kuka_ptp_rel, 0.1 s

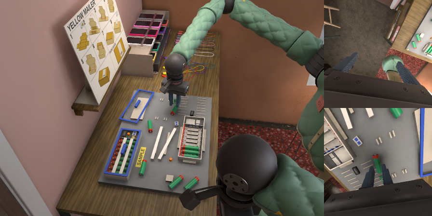R joints 112 40 -111 109 -77 78 -6, 733 -136 65, 0 0 -100, 94 -34 0, 21. L joints 146 72 -121 104 111 -108 31, 630 536 325, 0 0 -100, 0 -100 0, 110. Torso joints 490. Camera 741 786 865, 4 -74 -67, -100 -4 -2

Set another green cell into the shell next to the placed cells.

R: PTP_REL {A1 -0.26, A2 -0.01, A3 -0.09, A4 0.07, A5 -0.27, A6 -0.23, A7 0.10}
